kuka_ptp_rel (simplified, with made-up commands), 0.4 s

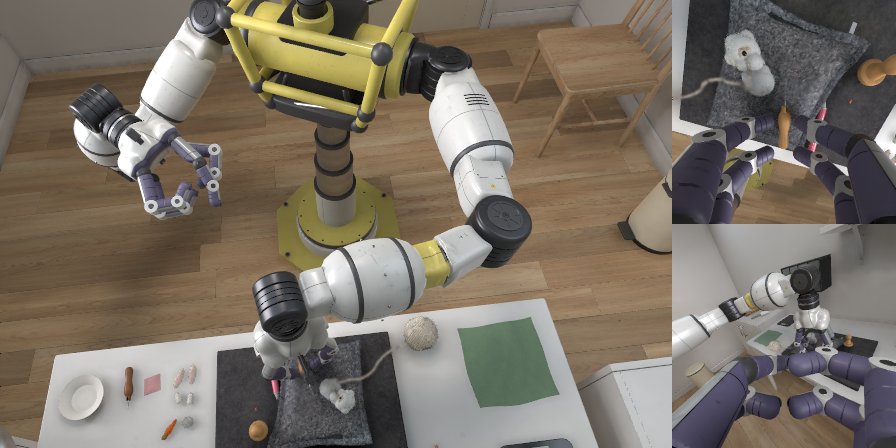R joints 52 21 -18 122 -97 79 -80, 621 -17 349, 23 93 -29, 92 -30 -24, 0, tips 0 0 235, 29 18 173, -29 18 173, -29 -18 173. L joints 94 30 -82 79 -89 100 5, 811 251 88, 0 0 -100, 71 -71 0, 32, tips 30 29 234, 29 -29 234, -29 -29 234, -29 29 234. Torso joints 445. Camera 1064 487 1218, -47 -22 -85, -37 93 -3

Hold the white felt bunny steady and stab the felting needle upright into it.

L: PTP_REL {A1 -0.47, A2 0.07, A3 -0.22, A4 0.18, A5 -0.33, A6 -0.38, A7 -0.46}
L: GRIP(32.6)
